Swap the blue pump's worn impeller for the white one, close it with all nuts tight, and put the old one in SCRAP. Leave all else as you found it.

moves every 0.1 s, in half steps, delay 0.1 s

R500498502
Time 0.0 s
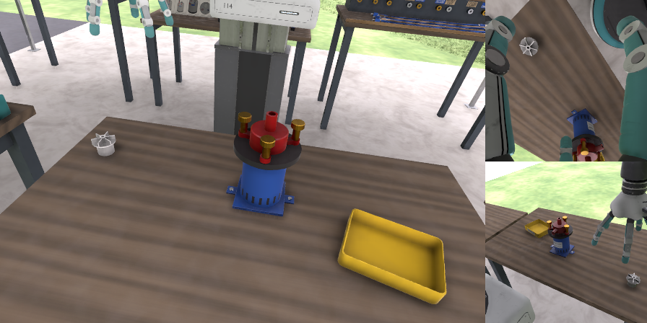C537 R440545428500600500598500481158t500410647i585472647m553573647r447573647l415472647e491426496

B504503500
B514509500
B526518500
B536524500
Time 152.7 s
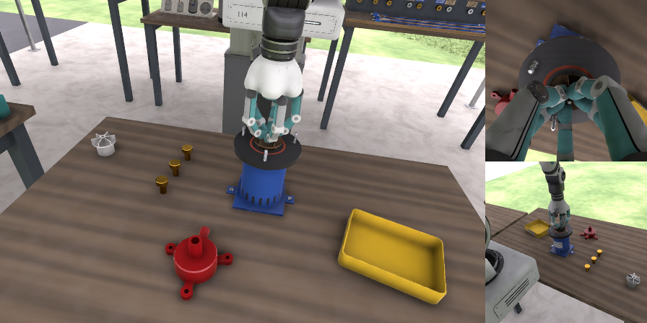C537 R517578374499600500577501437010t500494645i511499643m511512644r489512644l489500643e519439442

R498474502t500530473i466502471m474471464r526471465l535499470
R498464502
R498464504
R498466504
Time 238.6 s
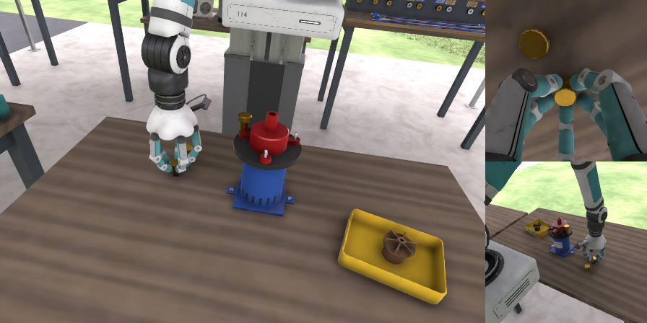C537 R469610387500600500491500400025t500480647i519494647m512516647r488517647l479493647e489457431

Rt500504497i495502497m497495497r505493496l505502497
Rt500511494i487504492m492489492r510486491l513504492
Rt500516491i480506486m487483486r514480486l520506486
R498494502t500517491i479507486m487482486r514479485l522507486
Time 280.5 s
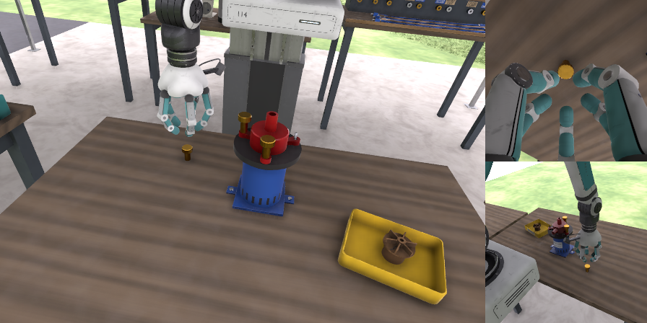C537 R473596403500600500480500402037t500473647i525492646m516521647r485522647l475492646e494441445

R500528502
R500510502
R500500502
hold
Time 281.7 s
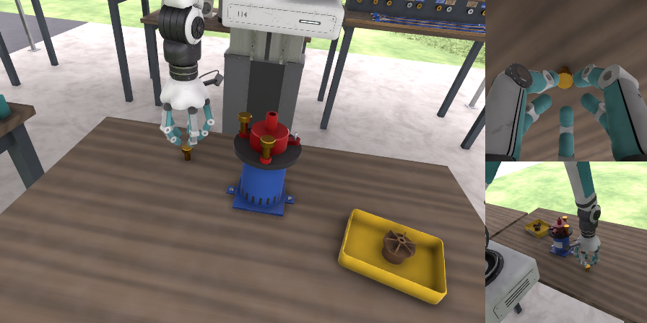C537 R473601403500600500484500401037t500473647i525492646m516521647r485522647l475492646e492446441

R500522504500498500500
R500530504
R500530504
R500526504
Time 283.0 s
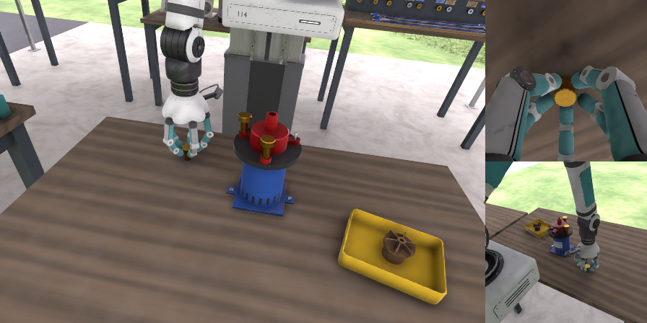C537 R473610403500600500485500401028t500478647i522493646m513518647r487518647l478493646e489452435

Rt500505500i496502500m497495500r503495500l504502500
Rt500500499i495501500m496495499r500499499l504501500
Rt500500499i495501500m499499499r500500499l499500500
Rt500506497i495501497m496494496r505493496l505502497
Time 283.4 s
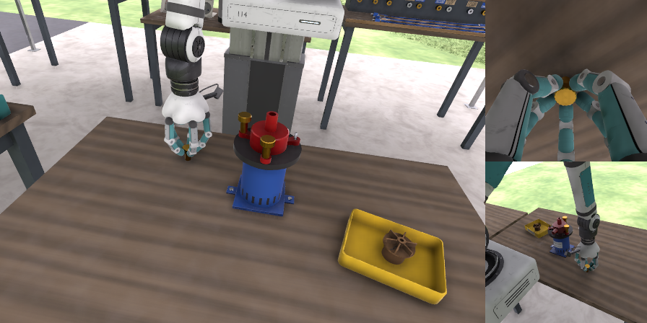C537 R473610404500600500485500401024t500479647i518494647m511515648r488516647l480493647e489452435

Rt500513495i488504493m491488492r510486492l514505492
Rt500514494i486505491m489485490r512484490l518506490
hold
Rl516505492
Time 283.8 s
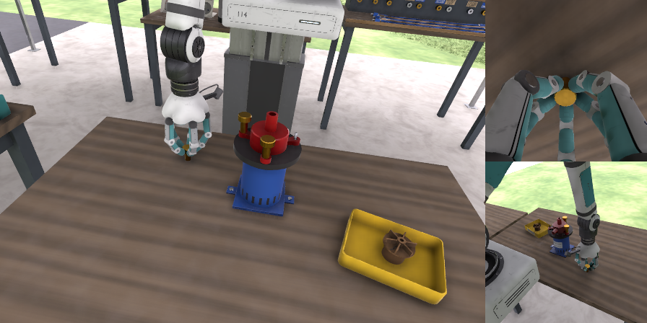C537 R473610403500600500485500401021t500481647i517495646m511514647r490515647l481494646e489452435

R500490502r510484491
R500482502
R500468500
R498454502
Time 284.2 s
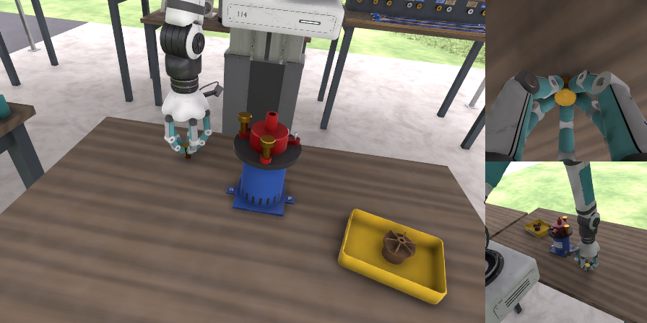C537 R473607403500600500485500401020t500481647i517495646m511514647r490515647l481494647e490449437

R500438502t500514493i485504491r510483489l517506490
R500424502500496500500t500515491i483505489m487484488r511481487l519507488
R500410500500478500500t500517491i481506488m486482487r513480486l521507487
R500402502500454500500t500518490i480506487m486481486r513479485l522507486
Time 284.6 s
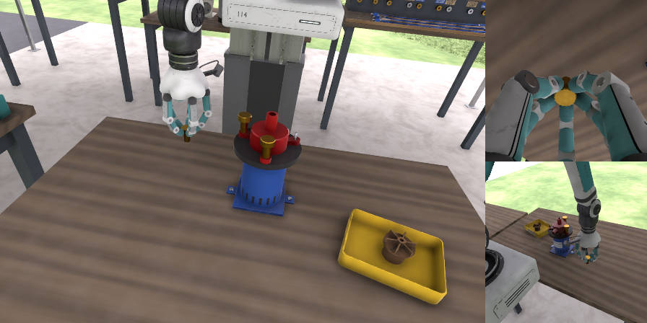C537 R473593403500600500488500401020t500481647i517495646m510514647r489515647l482494646e494442444

R504398500500424500500t500517491
R510400498500402500500l522508486
R524406491502394500500
R539414483502392500500
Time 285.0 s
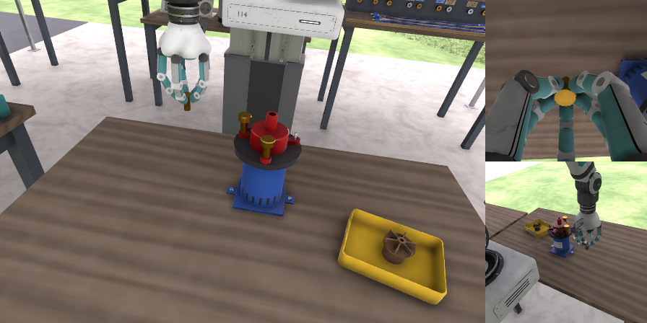C537 R476569402500600500556500417020t500481647i517495646m510514647r490515647l482494646e504429462

R561430472500392500500
R577448467500392498500
R585470463500392498500
R589484461500392500500
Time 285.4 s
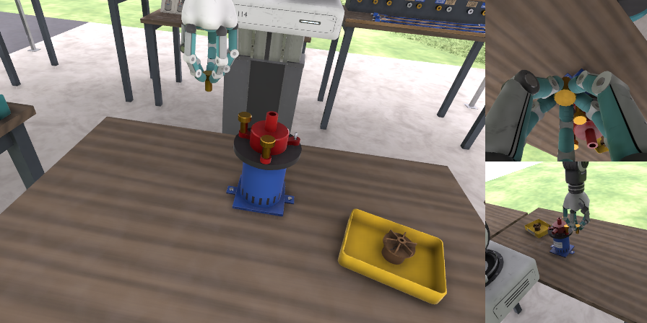C537 R492558395500600500599500484020t500481647i517495646m510514647r490515647l482494646e512426467

R591494461500392500500
R591498459500392498500
R591498459500392498500
R591500461500396498500
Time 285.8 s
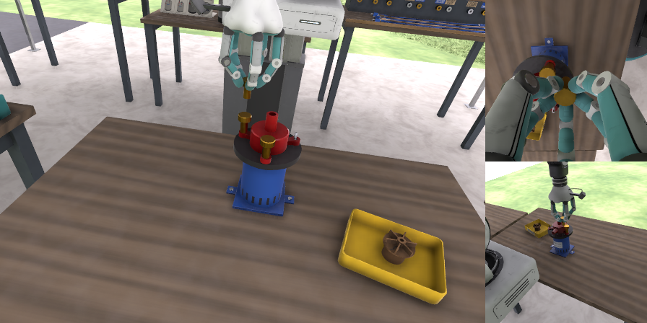C537 R509557386500600500585500553020t500481647i517495646m510514647r490515647l482494646e516427463

R589500463500414498500
R583504465500438498500
R563520474498468498500i480505488m486482487r512478485
R539538483
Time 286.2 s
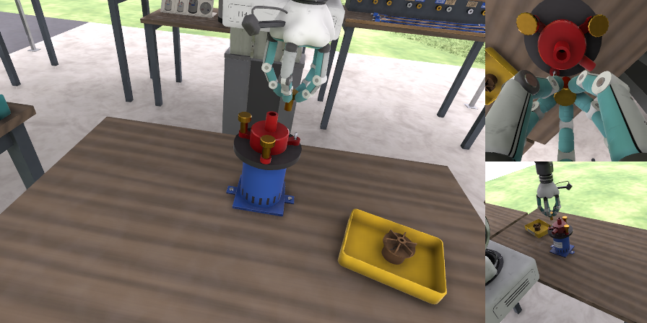C537 R530559377500600500541500591020t500481647i517495646m510514647r489515647l482494646e523431455

R518540493
R504534500
R498518504
R498504504500500500500
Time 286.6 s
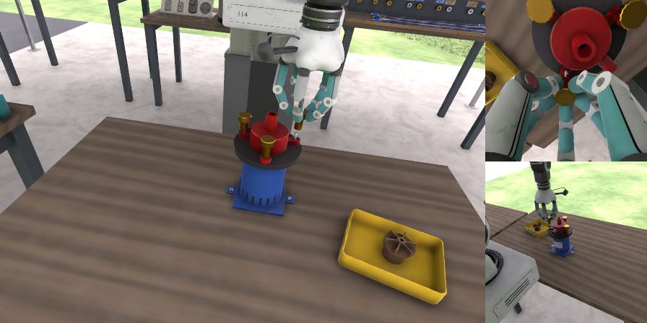C537 R532567376500600500541500591020t500481647i517495646m510514647r489515647l482494646e525434450

R498498502
hold
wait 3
R496496504
hold
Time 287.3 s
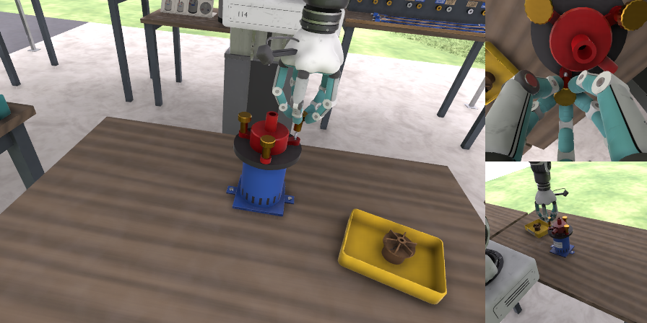C537 R532567376500600500541500591020t500481647i517495646m510514647r489515647l482494646e525434450

Ri480504488r512478485l522509485
hold
hold
R500504502
R500510502
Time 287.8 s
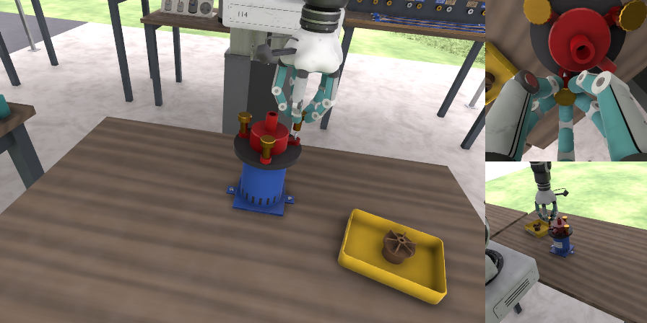C537 R532567376500600500541500591020t500481647i517495646m510514647r489515647l482494646e525434449

R500510502
R500510502
R498510504
R498508504
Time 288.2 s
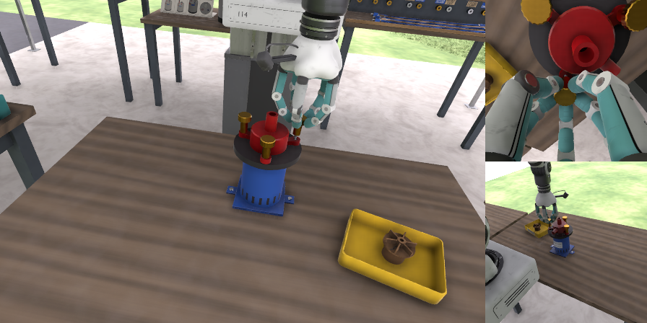C537 R532570376500600500541500591020t500481647i517495646m510514647r489515647l482494646e525435448

R498506502
R498506502
R498504502
R500504502
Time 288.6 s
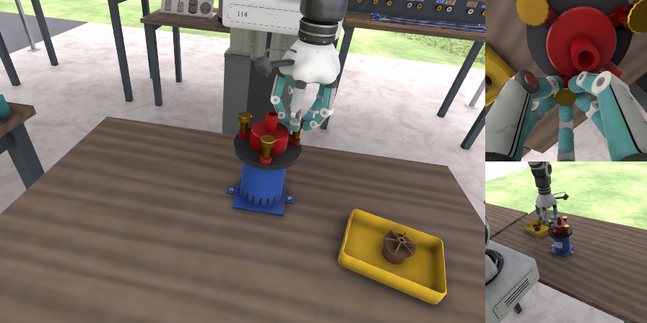C537 R532571376500600500541500591020t500481647i517495646m510514647r490515647l482494646e525435447

hold
hold
R500504502498522502500
R500504502498548504500
R500504502498570504500
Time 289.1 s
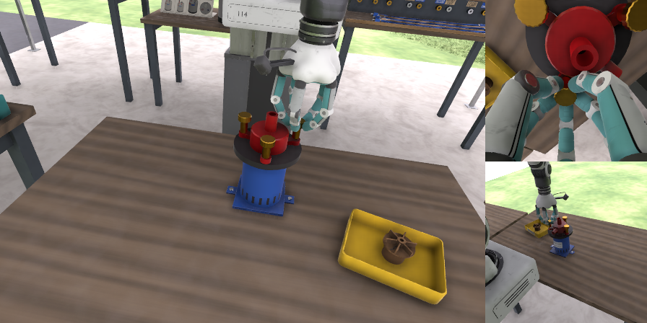C537 R532571376499600499551501586020t500481647i517494646m511513647r490515647l482494646e525435447

R500504502498588502500
R500504502496596502500t499518490i480505488m486483487r510477485
R500504502494598504500
R498504500494598504500
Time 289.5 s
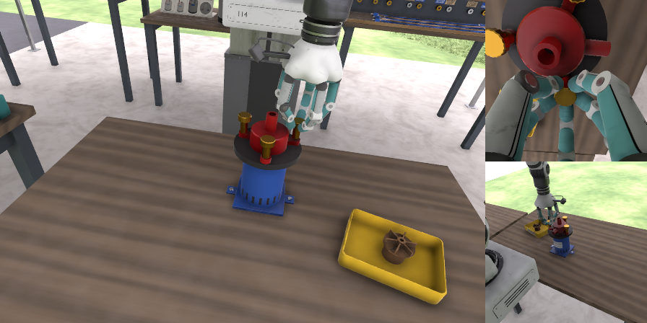C537 R532571376496600499593504537020t500481647i517494646m511513647r490515647l482494646e526435447

R498504500494598502500
R498504500494598502500
R498504502494602502500
R498504502492604500500
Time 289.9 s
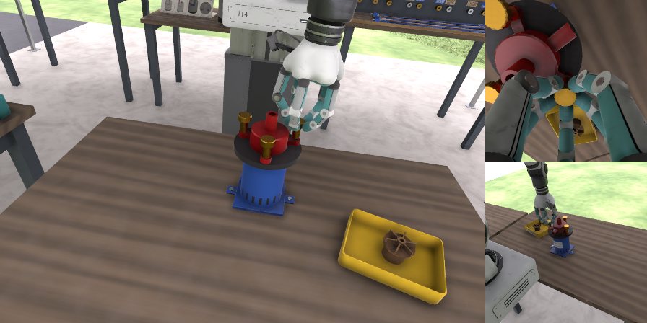C537 R533571376494600499594506465020t500481647i517494646m511513646r490514647l482494646e527435447

R496504502492606500500
R496504502492606498500
R496504502492606498500
R496504502492608500500
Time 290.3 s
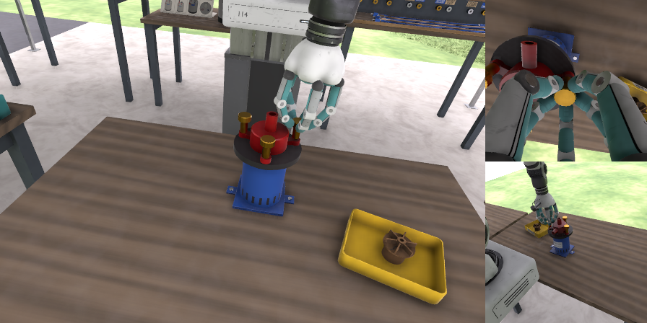C537 R533571376493600498541501409020t500481647i517494646m511513646r490515647l482494646e527435447

R496504502494608498500
R496504502492606498500
R496504504492606500500
R498504504492608500500i482506489m486484488r510477485l523508485
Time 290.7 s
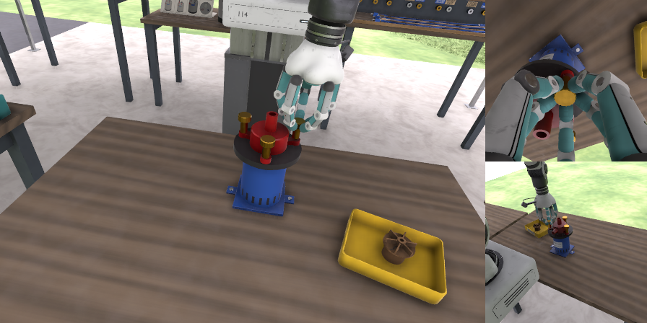C537 R533571376493600499473497404020t500481647i517494646m510513646r489515647l482494646e527436447

R498504504492608498500
R496504504492606498500
R496504504492606500500
R498504504492608500500
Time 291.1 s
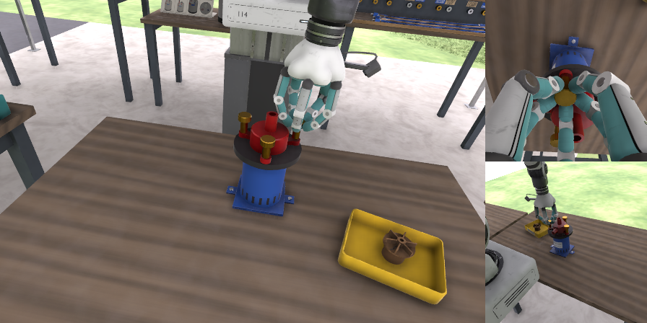C537 R532572376493600499408494461020t500482646i517496646m510514647r489515647l482494646e527436447

R498502504492608498500
R498500504492606498500
R498498504492606500500t499517491i481503489m487482487l522508486
R498498504492608500500
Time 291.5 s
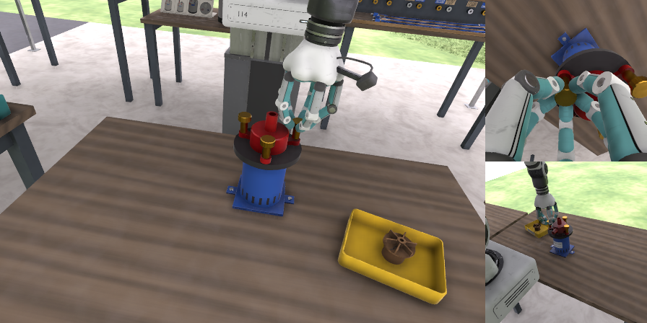C537 R532571376494600499405494530020t500482646i517496646m510515647r489515647l482494646e527436447

R498496504492606498500
R498496502492598498500
R500496502496562500500
R500496502498522500500
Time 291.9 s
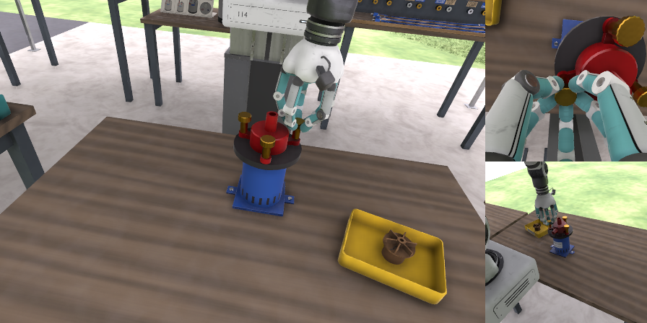C537 R532571376494600499453498588020t500482647i517495646m511514647r489515647l482494646e527435447

hold
hold
R500494502t500509496i490502495m492491494r505488494l512504494
R500490502500498502500t500501500i499500500m500499500r500499500l501500500
R500480502500488502500t500499500i501500500m500501500r499500500l499500500
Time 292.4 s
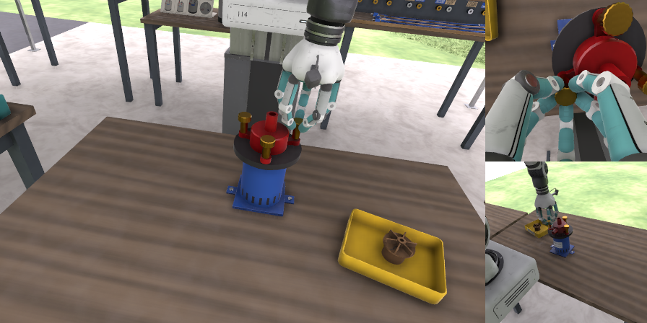C537 R532571376494600499462498593021t500481647i518495647m511514648r489515647l482494646e527435447

R500474502500472504500m500500499r499500499
R498480502502440504500t500499499i500500499m500500499r500500499l499500499
R498494502508410502500t500498500i502499500m502502500r499502500l498499500
R498500502510398502500t500496500i504498500m503505500r497504500l495498501
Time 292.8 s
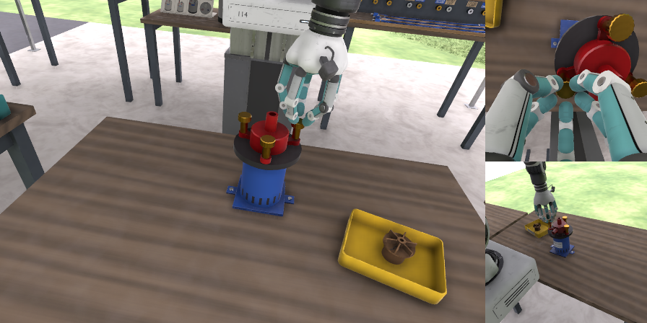C537 R533568376492600498441496581022t500480647i519495646m511515647r489516647l481494646e527434449

R498500502508396502500
R498498504508394500500l498499500
R498498502508394500500
R498498502508396502500
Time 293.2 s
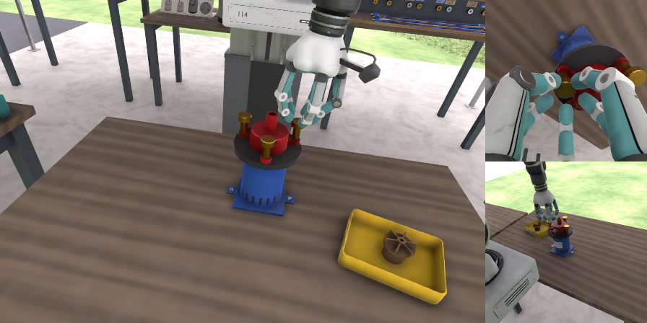C537 R532568376492600499402492516031t500477647i522493646m514519647r486519647l477492646e527434449

R498498502508396502500
R498498502510394502500m500500499
R498498502510394502500
R498498502508394502500l500500501
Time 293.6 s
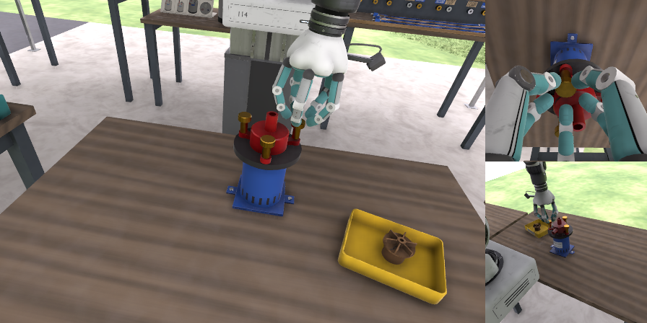C537 R532568376492600499427493433032t500476647i523493647m514520647r486519647l477492646e527434449

R498498502508394502500
R498498502508394502500
R498498502508396502500
R498498504508396502500
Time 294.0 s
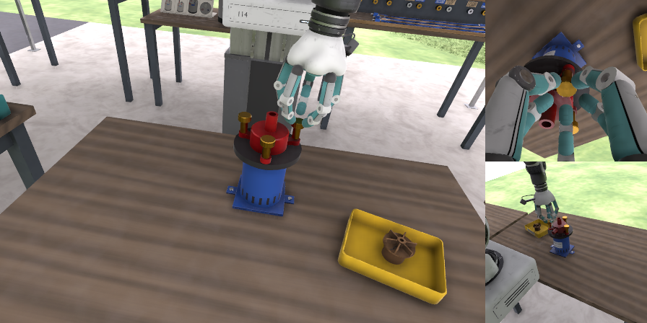C537 R532568376491600498487497401032t500476647i523493647m514520646r486519647l477492647e527434449

R498498502510394502500
R498498502510394502500
R500498502508394502500
R500498504508394502500
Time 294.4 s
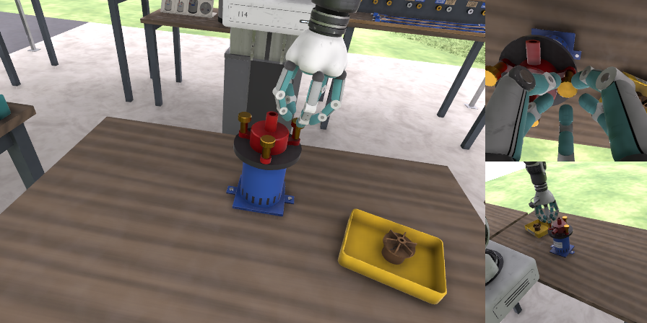C537 R532568376492600499569505428032t500476647i523493647m514520646r486519647l477492647e527434449

R498498502508396502500
R498498502508396502500
R498498502508394502500
R498498502508394502500
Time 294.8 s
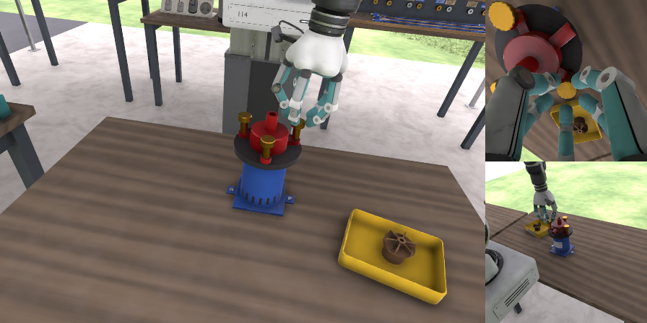C537 R532568376492600498600508499032t500476647i523493647m514520646r486519647l477492647e527434449

R498498502510394502500
R498498502510394502500
R498498502508396502500
R498506504506416500500
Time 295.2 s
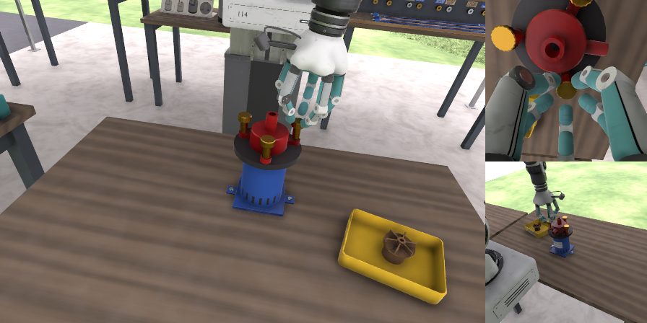C537 R532568376492600499576507564032t500476647i523493647m514520646r486519647l477492647e527434449

R498516504504448500500
R498518502502474500500
R498512502
R498504502
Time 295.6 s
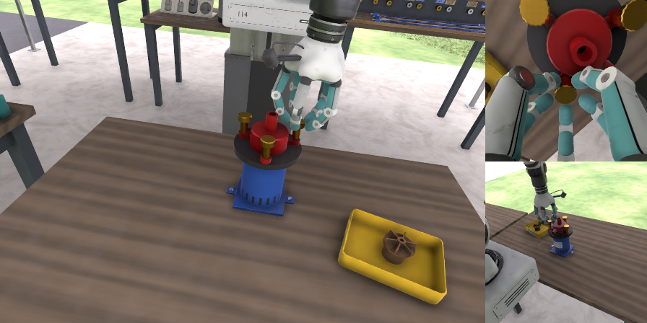C537 R532571376492600499541504591032t500476647i523493647m514520646r486519647l477492647e527435448

hold
hold
Rt500503499i498501500m499499500r502498499l503501499
R500498502500502500500t500506499i495501500m498497500r504495499l506502499
R498498502500504500500t500505500r503496500l505502500
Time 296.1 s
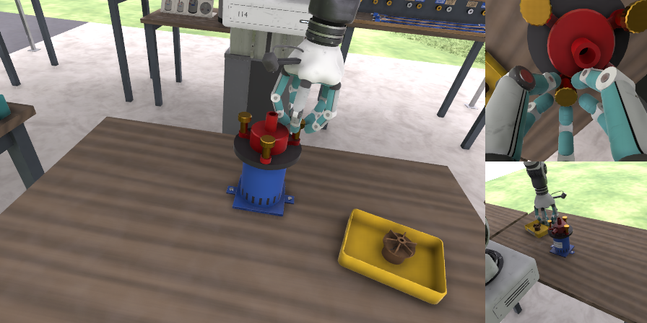C537 R532572376492600499541505591031t500477647i522493647m514520646r486519647l478492647e527435447

R498498502498506500500t500504500i495501500m497496500r503496500l504502500
R498498504498514500500t500498500i499500500m497496500r499500500l499500500
R498500504498526500500t500503499i496501498m498498499r502496498l504501498
R498500502496556498500t500509495i488505493m494492494r507490493l513504493
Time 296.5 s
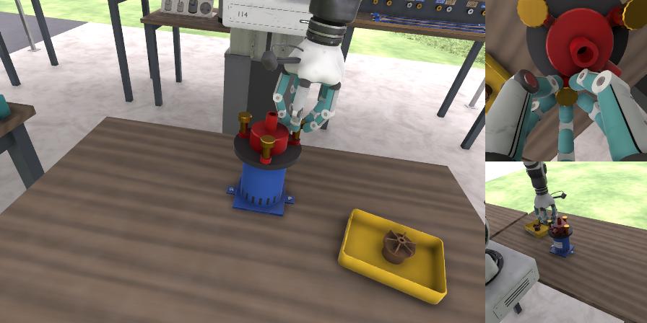C537 R532571376492600498548505587024t500479647i519493647m512516647r488516647l480494647e527435447

R498498502492586498500t500515492i482507489m490487490r511484489l520506488
R498498502492600498500t500516491i480508487m489485489r512482488l522506487
R500498502492602498500t500515492l522505487
R498496502492602498500i481508488
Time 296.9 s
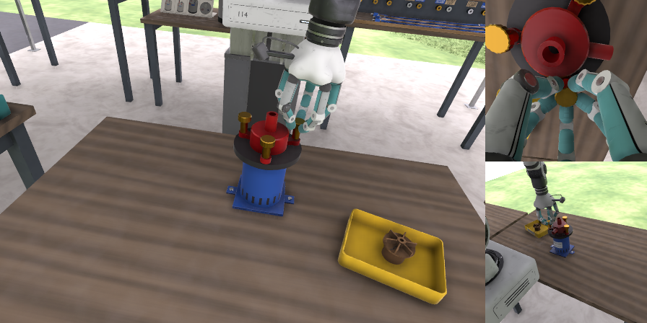C537 R532572376492600498586508550021t500482646i517493646m511515645r490515646l482495646e527435447

R498496502492602498500l521504488
R500496502492602498500
R500496502490602500500
R498496502490602500500
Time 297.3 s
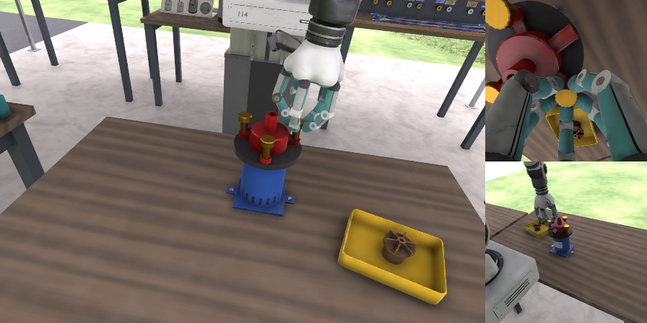C537 R532572376492600499594507466021t500482646i517493646m511515645r490515646l482495646e527436447

R498496502490602498500
R498498502490602498500i482508489r511482488l522504486
R498498502490602498500
R498498502492602498500t500512494i485507492m492488493r509484490l519503489
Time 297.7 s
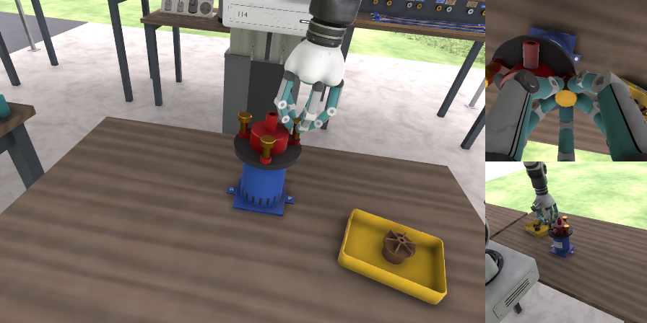C537 R532572376492600499552503415021t500482646i517494645m511515645r489515646l482495647e527436447

R498496502492602498500i487506493m493489494r508485491l518503490
R498498502490602498500t500513493i485507491m492487492r510483489l521503488
R498498502490602498500t500514492i482507489m490485489r511481486l523504486
R498498500490602500500i482507490
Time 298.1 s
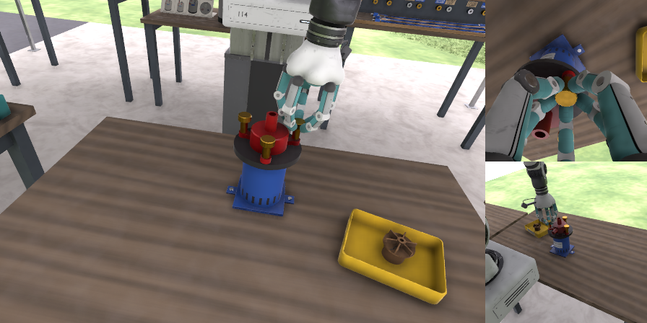C537 R532572376492600499478497402021t500482646i517494645m511516646r489515647l482495647e527436447

R498498500490602500500m490484489
R498496502490602498500
R498498502490602498500
R498498502492602500500
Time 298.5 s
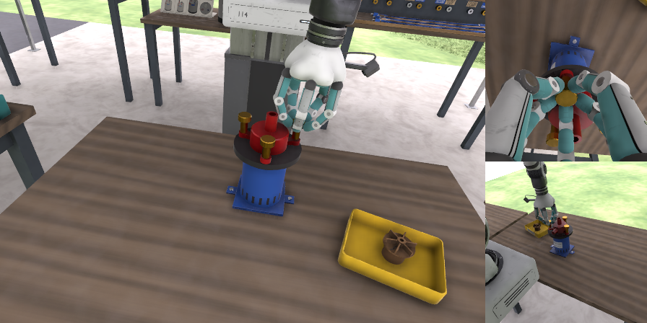C537 R533572376492600499416493446021t500483646i517495646m510516646r489515647l482495647e527436447

R498498502492602500500
R498498502490602500500
R496498502490602500500
R496498502492602498500
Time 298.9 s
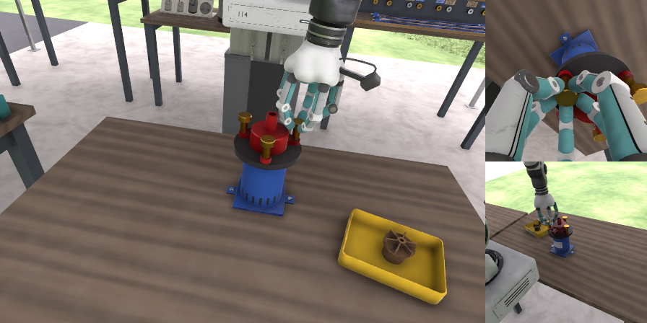C537 R533572376492600499402493520021t500483645i517495646m511516646r489515647l483495646e527436447

R496498502492602498500
R498498502490604498500
R498498502492584500500
R498498502496542500500
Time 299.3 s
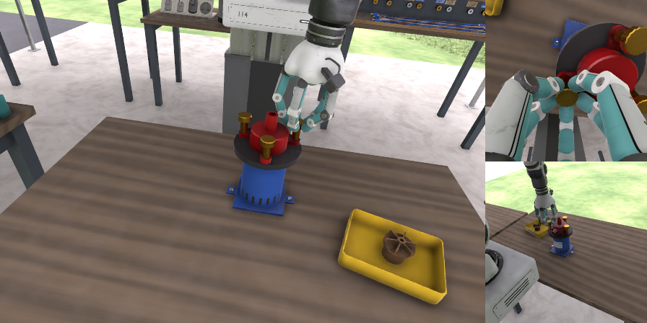C537 R533572376493600498444497583021t500483646i517494646m511516646r489515646l483495646e527436447

hold
hold
R498494502t500511495i485506491m491487491r508484490l517503490
R498490502t500504498i494502497m496495497r503494497l507501497
R498480502500490502500t500500499i501500500m500501500r500501500l500501500
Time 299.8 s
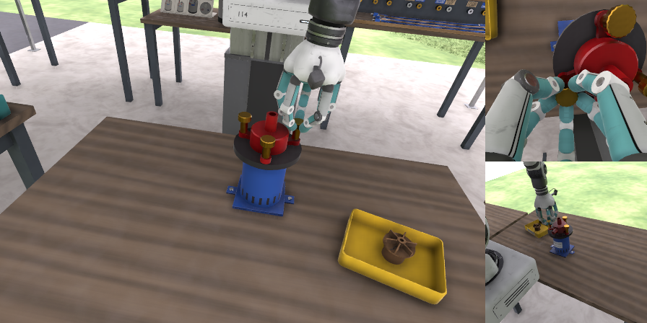C537 R532572376492600498460499592021t500482646i518494646m511516646r489515646l483495646e527435447

R498472502502474504500t500500499l500500499
R498476502504442504500t500500499m501500499r500501499l500500499
R498492504508410504500t500498500i502499500m502501500l499499499
R498500502510398504500t500495501i504499500m503503500r497503500l496498501
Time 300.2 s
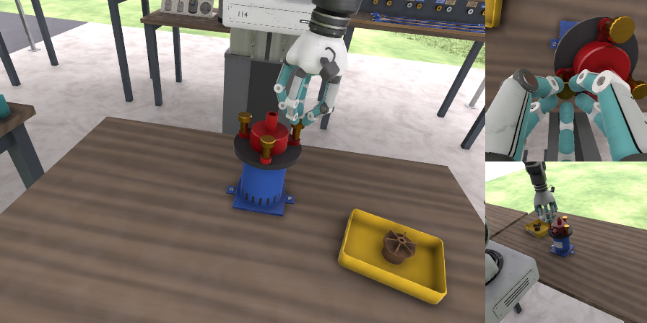C537 R532568376491600498433495574023t500482645i518494646m511517646r489516646l482495646e527434449

R500500502510396502500m502503501l496498501
R500498504510396502500t500497501i503499500
R498498504510396502500
R498498502510394502500t500499500
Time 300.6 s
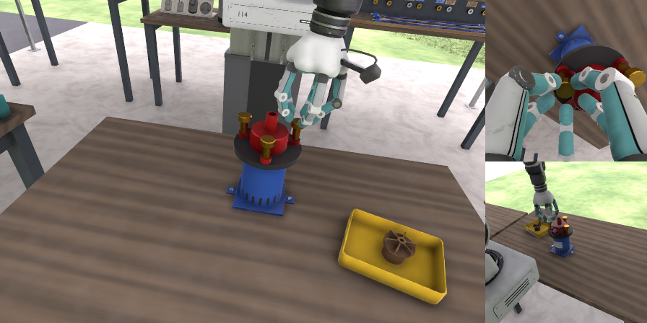C537 R532568376490600498401490505031t500477646i522493646m514519646r486519646l478493646e527434449

R498498502510394502500l499500500
R498498502510396502500
R498498502510396502500
R498498502510396502500
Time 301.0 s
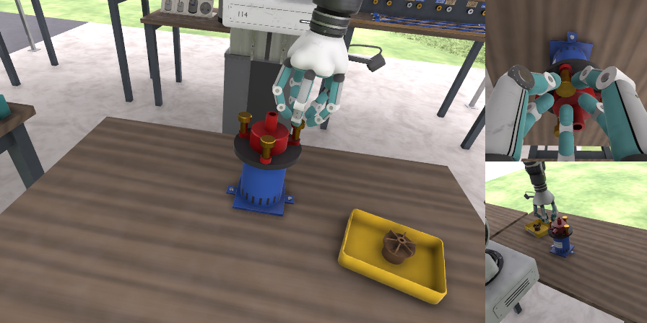C537 R532568376490600498421491439031t500476646i523493646m514519647r486519646l477493647e527434449

R498498502510396502500
R498498502510394502500
R498498502510394502500
R498498502510396504500
